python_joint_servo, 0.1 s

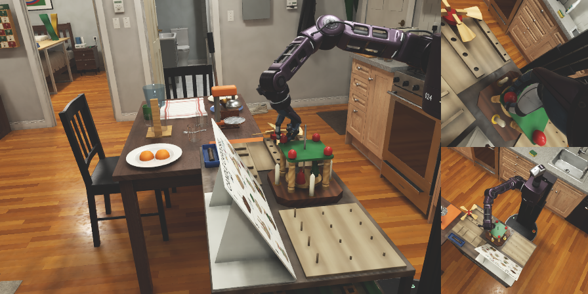R joints 108 18 -136 71 131 -81 -160, 522 -142 167, 25 6 -97, -93 -25 -26, 20, tips 13 23 104, 20 55 105, 5 56 105, -8 34 53, -18 33 48. Torso joints 755. Base. Camera 792 913 617, -5 -91 -40, -100 8 -5
arm.servo_j([1.886, 0.310, -2.376, 1.243, 2.289, -1.417, -2.797])
arm.gripper.move(0.020)
arm.move_thumb(0.013, 0.023, 0.104)
arm.move_index(0.020, 0.055, 0.105)
arm.move_middle(0.005, 0.056, 0.105)
arm.move_ring(-0.008, 0.034, 0.053)
arm.move_little(-0.018, 0.033, 0.048)
torso.move(0.755)
base.move(0.000, 0.000, 0.000)

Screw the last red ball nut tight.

arm.servo_j([1.866, 0.351, -2.354, 1.205, 2.400, -1.364, -2.414])
arm.gripper.move(0.005)
arm.move_thumb(0.014, 0.031, 0.102)
arm.move_index(0.020, 0.050, 0.104)
arm.move_middle(0.005, 0.050, 0.103)
arm.move_ring(-0.008, 0.034, 0.051)
arm.move_little(-0.017, 0.034, 0.046)
